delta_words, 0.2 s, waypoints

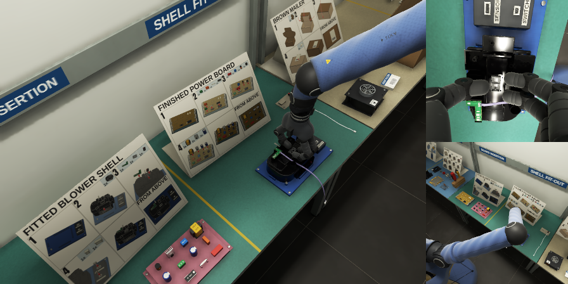R 217 929 698, 0 100 0, 70 0 -72, 20, tips 0 -23 158, 15 20 160, -15 20 160. Base. Camera 1804, -6 78 63, 100 7 0

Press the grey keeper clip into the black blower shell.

R left 4 up 4 near 1 tipnear 2 tipleft 2 open 2t500499500i500501500m500500500 B500500500
